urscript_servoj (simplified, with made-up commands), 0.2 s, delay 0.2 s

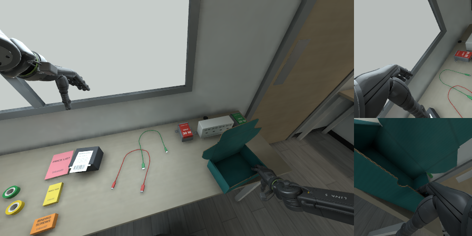R joints 63 77 -121 108 -20 -35 106, 401 -387 45, 13 -12 -98, 99 9 12, 81, tips 13 -10 103, 18 89 104, 3 90 105, -11 90 102, -23 88 86. L joints 153 75 -132 118 88 -73 41, 466 325 472, 0 0 -100, -100 0 0, 81, tips 13 10 103, 18 -89 104, 3 -90 105, -11 -90 102, -24 -88 86. Torso joints 790. Base. Head 2 44. Camera 134 3 713, 71 2 -70, 3 -100 0
right: servoj([1.0958, 1.3354, -2.1100, 1.8792, -0.3558, -0.6119, 1.8533])
right: rq_move(0)
right: set_thumb([0.013, -0.010, 0.103])
right: set_index([0.018, 0.089, 0.104])
right: set_middle([0.003, 0.090, 0.105])
right: set_ring([-0.011, 0.090, 0.102])
right: set_little([-0.023, 0.088, 0.086])
left: servoj([2.6758, 1.3033, -2.2966, 2.0660, 1.5427, -1.2684, 0.7241])
left: rq_move(0)
left: set_thumb([0.013, 0.010, 0.103])
left: set_index([0.018, -0.089, 0.104])
left: set_middle([0.003, -0.090, 0.105])
left: set_ring([-0.011, -0.090, 0.102])
left: set_little([-0.024, -0.088, 0.086])
set_torso([0.790])
set_base([0.000, 0.000, 0.0000])
set_head([0.0336, 0.7745])

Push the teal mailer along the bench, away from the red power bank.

right: servoj([1.0895, 1.3448, -2.1031, 1.8644, -0.3689, -0.5977, 1.8648])
right: set_little([-0.024, 0.088, 0.086])
